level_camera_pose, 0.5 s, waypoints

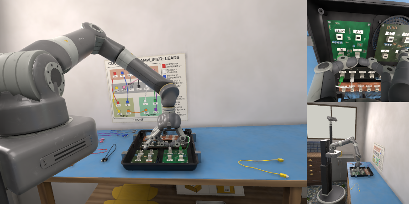R 50 381 776, -4 100 0, -99 -4 13, 3, tips 0 -14 157, 30 116 164, 0 11 159, -30 114 165. Base. Camera 437, -2 19 98, 100 8 0
R512595444496600500401496513003t500500500i500500500m500500500r500500500 B500500500

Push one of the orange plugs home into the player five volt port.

R511584442502600498401502513013t500495502i500507494m500506502r500511492
